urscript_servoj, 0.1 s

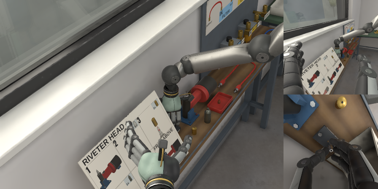R joints 38 1 -12 36 -39 -68 -84, 628 -133 64, 2 10 -99, -64 76 7, 7, tips 0 -12 145, 23 5 146, 0 12 148, -23 7 146. L joints -19 57 29 105 -60 47 116, 465 334 484, 41 -91 -7, -90 -39 -21, 126, tips 0 76 145, 23 -74 147, 0 -74 147, -23 -74 147. Torso joints 924. Base. Camera 190 906 1127, 37 -69 -62, -91 -42 -8
servoj([0.6710, 0.0209, -0.2085, 0.6368, -0.6783, -1.1793, -1.4717]) # right
rq_move(241) # right
set_thumb([0.000, -0.012, 0.145]) # right
set_index([0.023, 0.005, 0.146]) # right
set_middle([0.000, 0.012, 0.148]) # right
set_ring([-0.023, 0.007, 0.146]) # right
servoj([-0.3358, 0.9900, 0.5083, 1.8272, -1.0420, 0.8272, 2.0275]) # left
rq_move(0) # left
set_thumb([0.000, 0.076, 0.145]) # left
set_index([0.023, -0.074, 0.147]) # left
set_middle([0.000, -0.074, 0.147]) # left
set_ring([-0.023, -0.074, 0.147]) # left
set_torso([0.924])
set_base([0.000, 0.000, 0.0000])

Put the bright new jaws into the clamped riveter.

servoj([0.6082, 0.0207, -0.1256, 0.8027, -0.7318, -1.2971, -1.3205]) # right
rq_move(255) # right
set_thumb([0.000, -0.009, 0.144]) # right
set_middle([0.000, 0.007, 0.146]) # right
set_base([0.000, 0.000, 0.0001])
